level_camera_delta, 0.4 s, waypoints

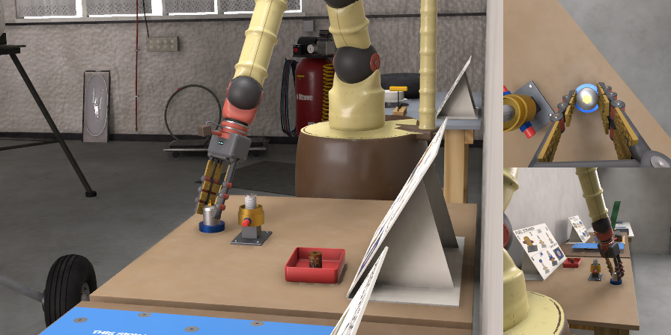R -107 475 1877, -30 92 -25, -64 0 77, 38. Camera 527, -1 20 98, 100 3 0

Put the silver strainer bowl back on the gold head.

R500487500500500500463
